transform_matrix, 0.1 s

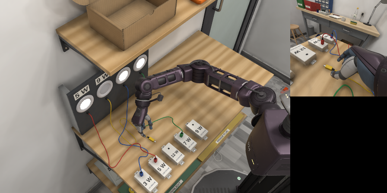R 504 -164 47, -36 30 -88, 62 79 1, 22, tips 12 16 104, 13 63 105, 5 36 62, -8 33 55, -18 33 50. Base. Camera 531 448 1132, -2 -59 -81, -100 2 1
matrix: -0.698 0.618 -0.363 0.504 0.542 0.786 0.297 -0.164 0.469 0.010 -0.883 0.047; gripper: 0.022; thumb: 0.012 0.016 0.104; index: 0.013 0.063 0.105; middle: 0.005 0.036 0.062; ring: -0.008 0.033 0.055; little: -0.018 0.033 0.050
base: 0.000 0.000 0.000

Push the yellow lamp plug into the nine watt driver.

matrix: -0.686 0.626 -0.371 0.504 0.552 0.780 0.295 -0.165 0.474 -0.002 -0.880 0.041; thumb: 0.013 0.016 0.104; index: 0.013 0.064 0.106; middle: 0.005 0.037 0.062; ring: -0.008 0.034 0.056; little: -0.017 0.033 0.050
